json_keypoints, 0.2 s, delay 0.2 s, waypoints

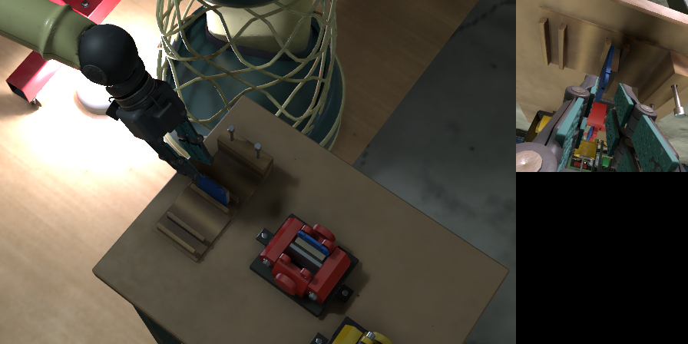R 613 63 116, 23 52 -82, -91 40 1, 21. Camera 1081 286 1226, -39 -9 -92, -22 97 -1
{"arm": {"points": [586.0, 0.0, 214.3, 631.8, 54.4, 115.5, 594.3, 70.9, 115.7]}}

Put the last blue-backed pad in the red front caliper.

{"arm": {"points": [596.0, 24.2, 200.5, 642.9, 79.0, 102.3, 605.2, 95.9, 102.5]}}
